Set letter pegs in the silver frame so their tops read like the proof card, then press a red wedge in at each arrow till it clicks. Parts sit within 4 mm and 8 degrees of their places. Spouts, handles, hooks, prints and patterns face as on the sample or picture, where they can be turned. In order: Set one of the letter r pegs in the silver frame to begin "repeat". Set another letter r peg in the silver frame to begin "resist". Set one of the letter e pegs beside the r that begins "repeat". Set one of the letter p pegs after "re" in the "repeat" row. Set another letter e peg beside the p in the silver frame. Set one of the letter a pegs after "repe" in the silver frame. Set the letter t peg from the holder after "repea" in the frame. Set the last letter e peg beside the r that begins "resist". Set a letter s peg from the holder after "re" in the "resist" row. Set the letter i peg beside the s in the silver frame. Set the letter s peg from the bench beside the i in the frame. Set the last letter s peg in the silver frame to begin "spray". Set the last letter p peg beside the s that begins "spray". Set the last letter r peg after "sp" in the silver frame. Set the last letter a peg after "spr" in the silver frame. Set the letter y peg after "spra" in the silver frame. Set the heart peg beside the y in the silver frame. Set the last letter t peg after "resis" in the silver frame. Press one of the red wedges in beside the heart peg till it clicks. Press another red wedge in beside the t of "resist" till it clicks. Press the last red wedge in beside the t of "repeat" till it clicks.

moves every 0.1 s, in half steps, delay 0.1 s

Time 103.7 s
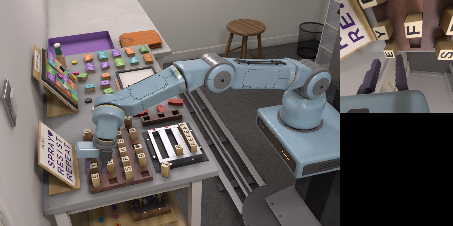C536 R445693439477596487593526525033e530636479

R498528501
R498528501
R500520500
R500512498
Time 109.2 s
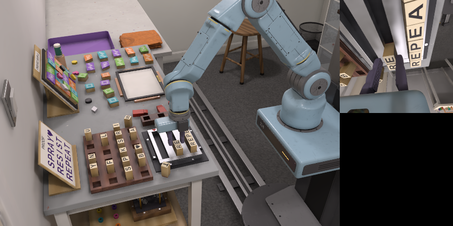C536 R505695474502600493596500527029e557588500

R455466505502500500500
R430486507504500501500e469526490
R407500507504500501500e452542486
R395502506504500501500
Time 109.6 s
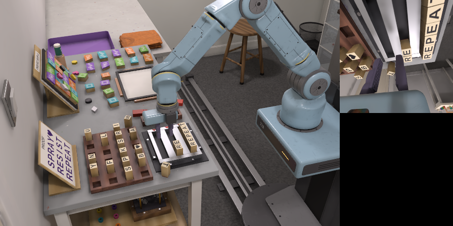C536 R493689475501600495596500527029e556589500

R390504511506502501500
R394504510
R401506508504500501500
R411510508504500501500
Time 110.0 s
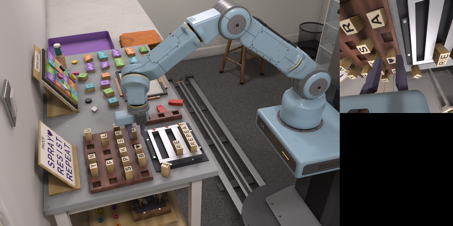C536 R470690477501600498597500526029e542602498

R439514505
R466514504501500502500
R485508500
hold
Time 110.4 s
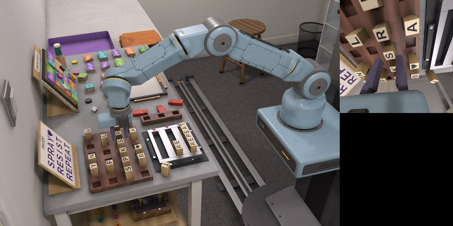C536 R459693479500600500597500526029e533615497

hold
hold
R500508500
R500514500
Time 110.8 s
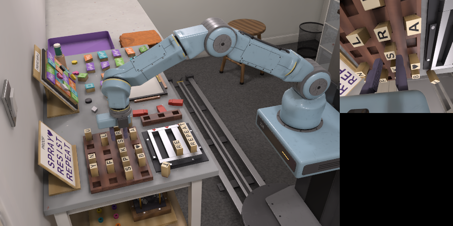C536 R458693478500600500597500526029e533616497

R500522500
R500528500
R498524500
R496516499
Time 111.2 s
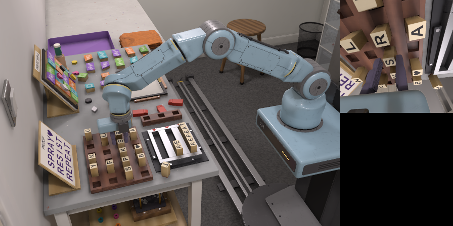C536 R458698478500600500597500526029e532617497

R498508500
hold
hold
R500500500500500500472
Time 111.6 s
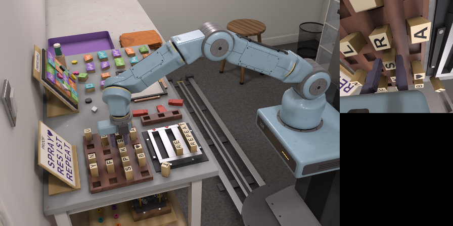C536 R458699478500600500597500526029e531619497

hold
hold
hold
hold
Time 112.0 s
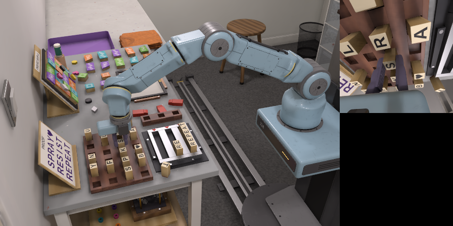C536 R458700478500600500597500526021e531619497

hold
hold
hold
R500488500
R500474500
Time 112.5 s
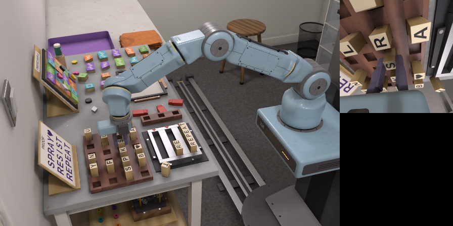C536 R458699478500600500597500526020e531619497

R500452500
R502438499
R515438500
R532452502
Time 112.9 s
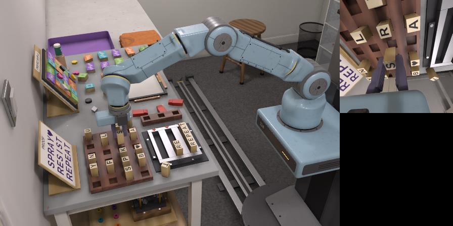C536 R459688478500600500597500526020e534615497

R555472504
R575488505
R590500504
R596504506
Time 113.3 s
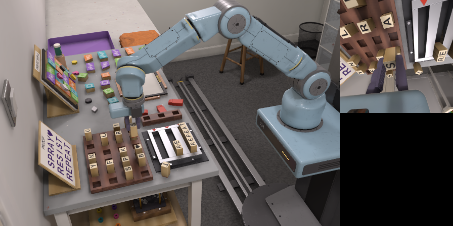C536 R472683479500600500597500526020e542602499

R602504505
R600504505e564446500
R590508504
R575510505
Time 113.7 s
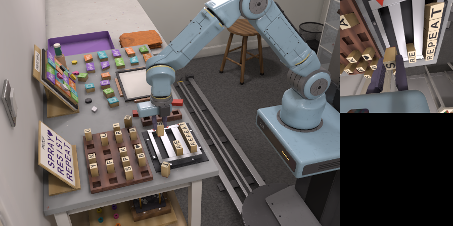C536 R493685480500600500597500526020e556589500

R551512503
R527514501
hold
R502502500
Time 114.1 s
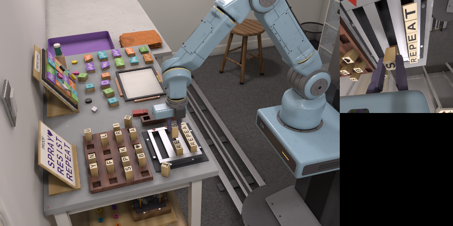C536 R503687481500600500597500526020e562584501

R500500500
hold
R500502500
R500510502
R500520502
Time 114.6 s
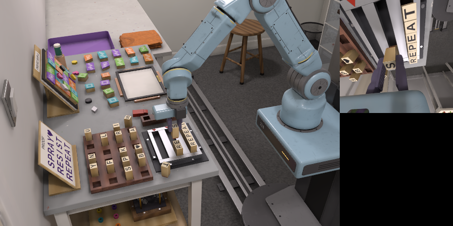C536 R503688481500600500597500526020e562584501

R500534502
R500542500
R500542500
R500534500
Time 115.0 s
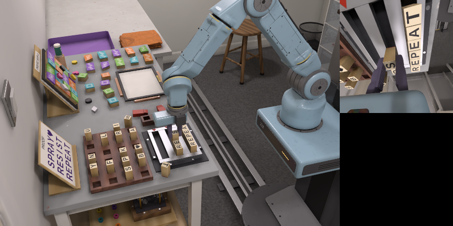C536 R503695481500600500597500526020e559587500

R501524496
R502514492499498498510
R501506494498498500508
R500502498500500500500
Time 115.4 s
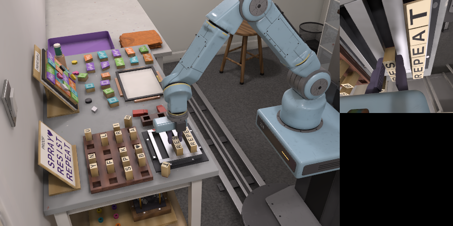C536 R503700480501600499596499527026e556589499

hold
hold
hold
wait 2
R502488500
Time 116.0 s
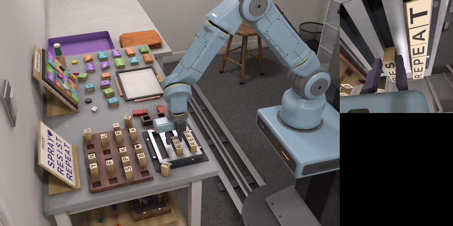C536 R503700480501600500596500527029e555590499

R504474501
R499458504
R486450507
R465462514
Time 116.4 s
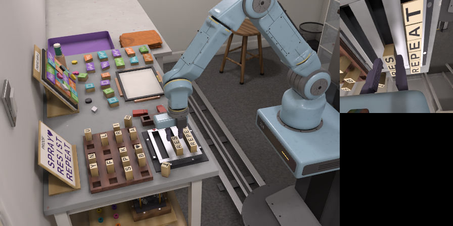C536 R503695480501600500596500527029e558587500

R443480523
R422494532
R409502535
R404504537
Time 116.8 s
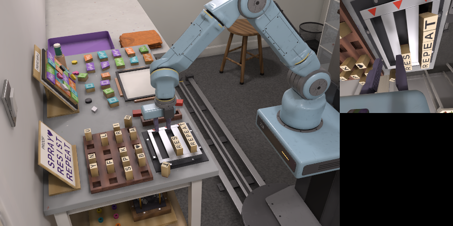C536 R492689485501600500596499527029e554590503

R403504539
R401502541501500502500
R406504538
R413506534
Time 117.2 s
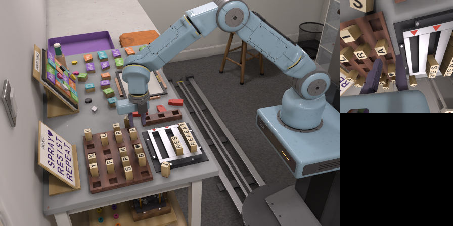C536 R470690493500600500596499527029e541602507

R422508532
R449512520
R472514512
R489510503
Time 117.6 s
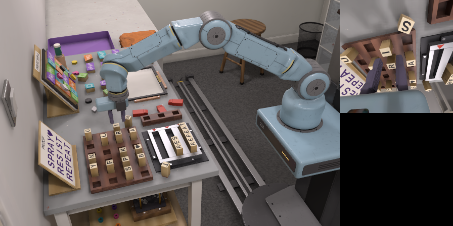C536 R454692500500600500596500526029e531616509

hold
R500498500
R500498500500502500500
hold
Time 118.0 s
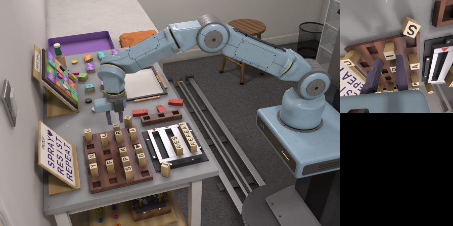C536 R453693500500600500596500526029e530618509

hold
R500506500
R498514500
R499524498500498500500
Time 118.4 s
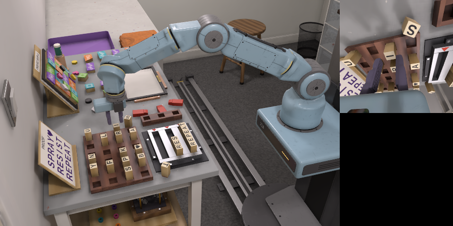C536 R453693500500600500597500526029e530618509

R499530498
R498526500
R496518499
hold
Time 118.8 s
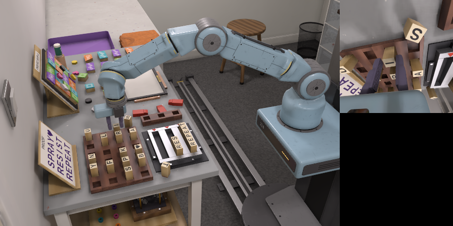C536 R452699500500600500596500527029e528620509

hold
R500500500500500500472
hold
hold
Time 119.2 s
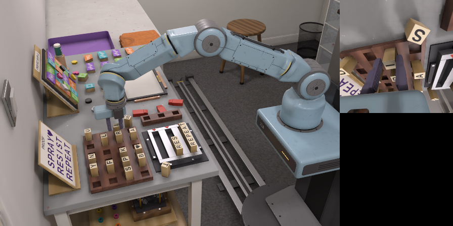C536 R452699500500600500596500526026e528621509

hold
hold
hold
hold
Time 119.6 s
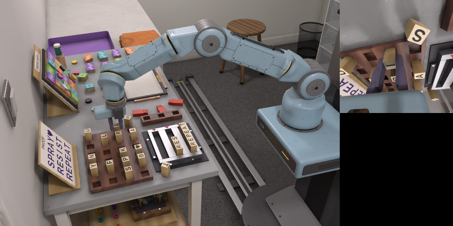C536 R452699500500600500596500526020e528621509

hold
R500488500
R500472500
R502448500
R504434499e517470492
R520438495
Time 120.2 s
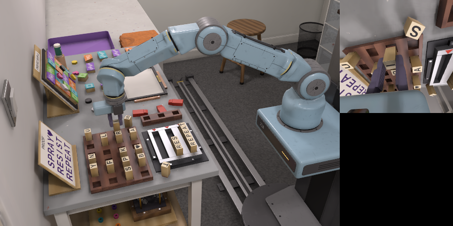C536 R452693500500600500596500526020e529619509

R540452488
R567476482
R587494475
R601502470
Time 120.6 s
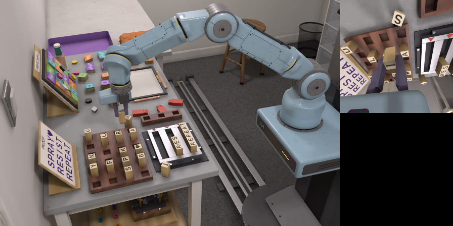C536 R461683498500600500596500526020e537606508

R604504471
R602504472
R602506470
R596506473
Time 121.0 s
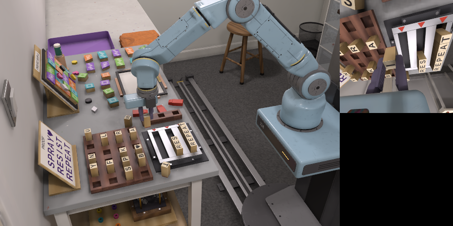C536 R482684491500600500596500527020e551592506

R582508478
R555514485
R531516491
R511510497
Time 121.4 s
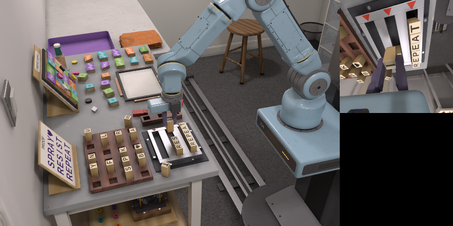C536 R500686486500600500596500527020e561584504

hold
hold
hold
hold
R500510500
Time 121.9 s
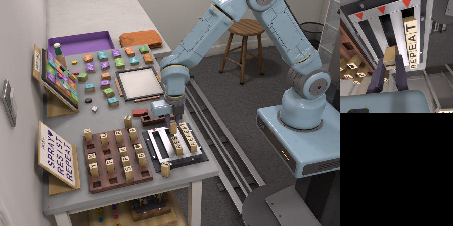C536 R502688486500600500596500527020e561584504

R500522500
R500534500
R500542500
R498540500
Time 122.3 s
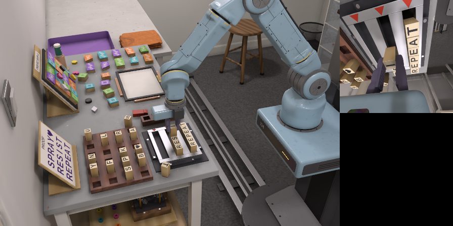C536 R502693486500600500596500527020e559586503

R500534500
R503522495500502500500
R502510490498502500510
R502504492500500498508
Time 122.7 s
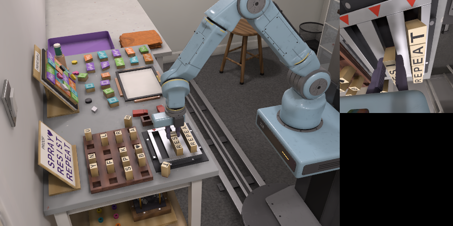C536 R502699485500600500597500526020e555589502

R500502498
R500500500500500500500
R500500500
hold
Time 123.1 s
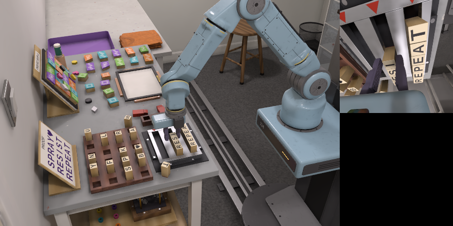C536 R502700485501600500597499526029e555589501

hold
R502488500
R503474503
R499458506500496500500
R487450509500490500500e520484509
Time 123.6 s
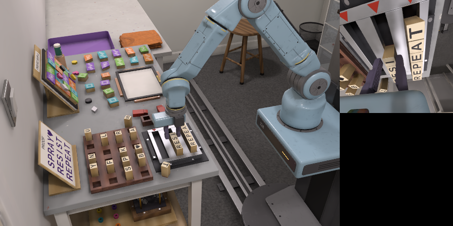C536 R502697485501600500597499526029e556588502

R472464520500480500500e505496514
R458482528500472500500
R449496537500468500500
R447500538500464500500
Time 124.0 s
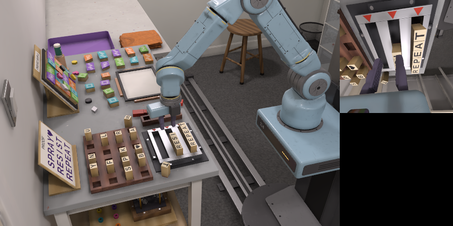C536 R497690489501600500592499539029e557587505

R447502538500464500500
R447502538500464500500
R447502538500464500500
R447504538500464500500
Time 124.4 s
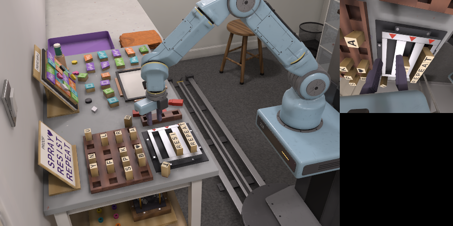C536 R485690497501600500578499562029e550592512

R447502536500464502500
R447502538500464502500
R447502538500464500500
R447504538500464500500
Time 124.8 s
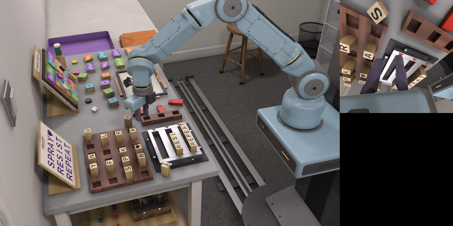C536 R474690505500600500558500581029e543599518

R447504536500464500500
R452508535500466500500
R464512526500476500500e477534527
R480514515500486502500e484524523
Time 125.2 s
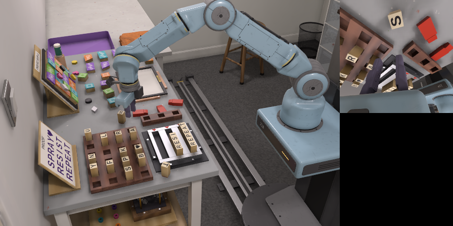C536 R462691513501600500535499594029e536608524

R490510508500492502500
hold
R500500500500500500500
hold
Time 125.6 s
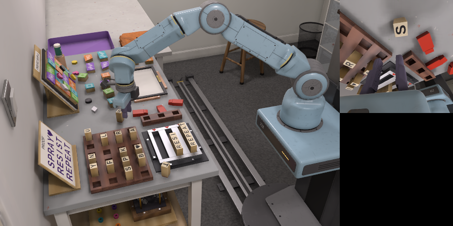C536 R459693515500600500528500596029e534611527

R500500502
R494500509500502500500
R485500519500504500500e492516516
R473500534500508500500e484532531
R464498544500508500500e480542538
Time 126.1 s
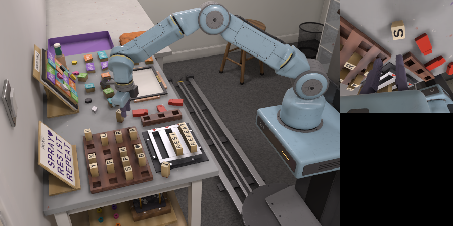C536 R458693517500600500529500596029e533613528

R467500539500506500500e481542534
R479500526500506500500e488530524
R491500512e493516511
Re497504503
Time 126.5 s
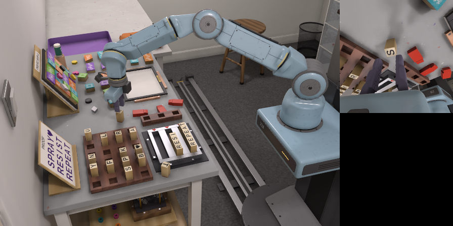C536 R451693525500600500535500594029e529621535

hold
hold
R500508500
R498516500
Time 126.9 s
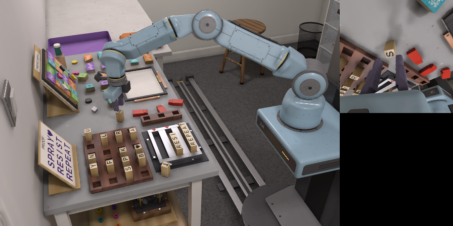C536 R451693526500600500535500594029e529621536

R498528500502498500500
R499534498
R499530496
R499522496
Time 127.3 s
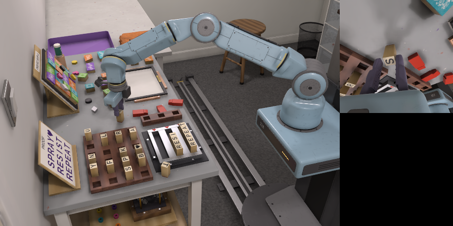C536 R451699525500600501534499594029e528624536

hold
R500502500
R500500500500500500472
hold
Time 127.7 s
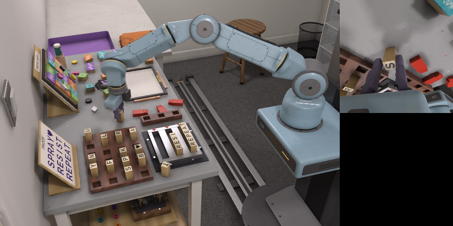C536 R451701525500600501534499594029e527625536

hold
hold
hold
hold
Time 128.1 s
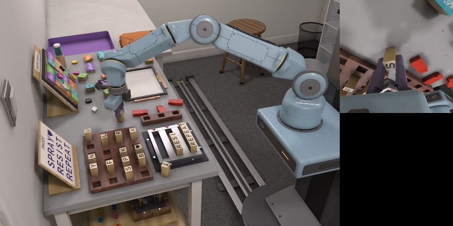C536 R451701525500600501534499594020e527625536

hold
hold
R500486500
R500470500
R500444500
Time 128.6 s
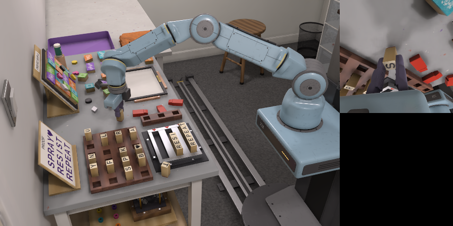C536 R451699525500600501534499594020e527625535

R502428499500502500500e513476507
R515430489500510500500e520466511
R532452481500518500500
R548474465500526500500
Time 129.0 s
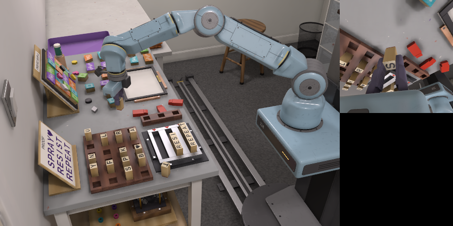C536 R453686523500600501539499592020e531619536

R562492458500534500500
R567502455500536500500
R568504453498538500500
R568502453498538500500
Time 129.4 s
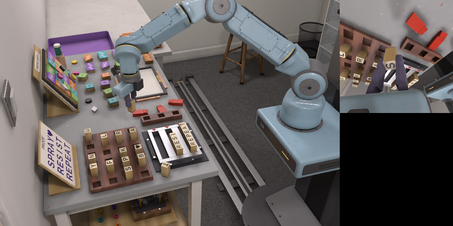C536 R466684514500600501560499580020e539606535

R568502453500538498500
R568502451500538498500
R566504451500538500500
R568502453500538500500
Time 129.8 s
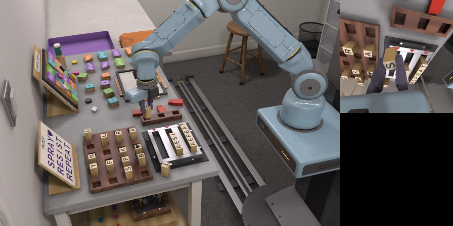C536 R481685504500600501580499559020e546596531

R565502457500536500500
R565506455500536500500
R560508460500534500500
R542512472500524500500
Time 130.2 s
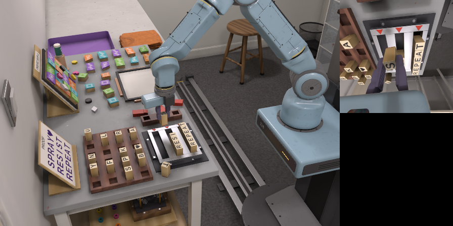C536 R495686494500600501593500536020e554588524

R525514482500514500500
R510510492
R503504497500502500500
R500500500
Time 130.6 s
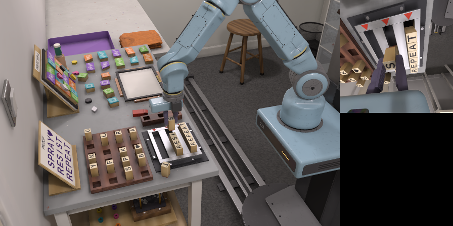C536 R500688491500600501596500526020e556586521

hold
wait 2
R500508502498500500500
R500520502
R500534500498500500500
